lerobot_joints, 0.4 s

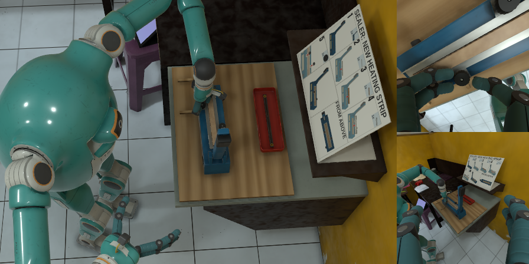R joints 51 72 21 97 131 -87 66, 412 -277 547, 24 93 -30, 97 -26 -4, 126, tips 0 -75 146, 12 74 147, -12 74 147. L joints 61 86 -62 128 -99 75 -38, 350 306 97, -1 0 -100, -11 -99 0, 26, tips 0 22 130, 12 -21 131, -12 -21 131. Torso joints 462. Base. Camera 634 -633 1816, -14 43 -89, 94 34 2
{"right_j1.pos": 51.5, "right_j2.pos": 71.8, "right_j3.pos": 20.6, "right_j4.pos": 97.4, "right_j5.pos": 131.3, "right_j6.pos": -87.3, "right_j7.pos": 65.7, "right_grip.pos": 100, "right_thumb_x.pos": 0.0, "right_thumb_y.pos": -74.9, "right_thumb_z.pos": 145.6, "right_index_x.pos": 11.5, "right_index_y.pos": 73.6, "right_index_z.pos": 146.7, "right_middle_x.pos": -11.5, "right_middle_y.pos": 73.6, "right_middle_z.pos": 146.7, "left_j1.pos": 60.8, "left_j2.pos": 85.9, "left_j3.pos": -62.1, "left_j4.pos": 127.8, "left_j5.pos": -99.4, "left_j6.pos": 75.1, "left_j7.pos": -37.9, "left_grip.pos": 20, "left_thumb_x.pos": 0.0, "left_thumb_y.pos": 22.0, "left_thumb_z.pos": 129.7, "left_index_x.pos": 11.5, "left_index_y.pos": -20.9, "left_index_z.pos": 131.0, "left_middle_x.pos": -11.5, "left_middle_y.pos": -20.5, "left_middle_z.pos": 131.2, "t1.pos": 462.1, "forward.pos": 0.0, "left.pos": 0.0, "turn_left.pos": 0.0}

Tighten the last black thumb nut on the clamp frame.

{"right_j1.pos": 51.5, "right_j2.pos": 71.8, "right_j3.pos": 20.6, "right_j4.pos": 97.4, "right_j5.pos": 131.3, "right_j6.pos": -87.3, "right_j7.pos": 65.7, "right_grip.pos": 100, "right_thumb_x.pos": 0.0, "right_thumb_y.pos": -74.9, "right_thumb_z.pos": 145.6, "right_index_x.pos": 11.5, "right_index_y.pos": 73.6, "right_index_z.pos": 146.8, "right_middle_x.pos": -11.5, "right_middle_y.pos": 73.6, "right_middle_z.pos": 146.8, "left_j1.pos": 60.5, "left_j2.pos": 86.1, "left_j3.pos": -62.1, "left_j4.pos": 128.2, "left_j5.pos": -100.0, "left_j6.pos": 74.7, "left_j7.pos": -36.8, "left_grip.pos": 13, "left_thumb_x.pos": 0.0, "left_thumb_y.pos": 16.5, "left_thumb_z.pos": 129.7, "left_index_x.pos": 11.5, "left_index_y.pos": -15.9, "left_index_z.pos": 131.0, "left_middle_x.pos": -11.5, "left_middle_y.pos": -15.0, "left_middle_z.pos": 131.2, "t1.pos": 462.2, "forward.pos": 0.0, "left.pos": 0.0, "turn_left.pos": 0.0}
